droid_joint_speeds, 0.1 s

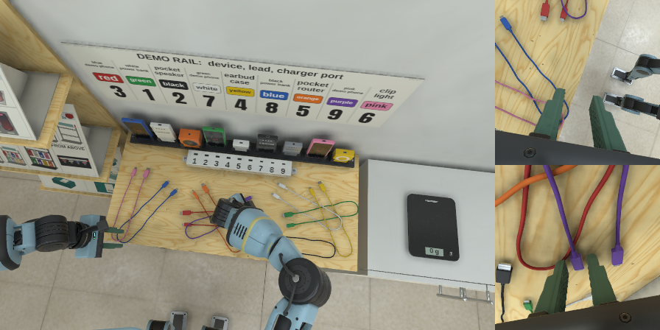R joints 115 24 -124 87 73 -71 126, 570 -226 17, 23 -35 -91, 82 57 -1, 24. L joints 138 52 -124 124 104 -47 -19, 416 159 157, 6 -40 -91, -99 -14 0, 30. Torso joints 447. Base. Camera 388 -232 1123, 30 4 -95, 12 -99 0

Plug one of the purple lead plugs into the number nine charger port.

[-0.01, -0.02, 0.00, -0.02, 0.00, -0.01, 0.00, 1.00, 0.00, 0.00, 0.00, -0.01, 0.01, 0.00, -0.01, 0.72, 0.000, 0.000, 0.000, 0.00]
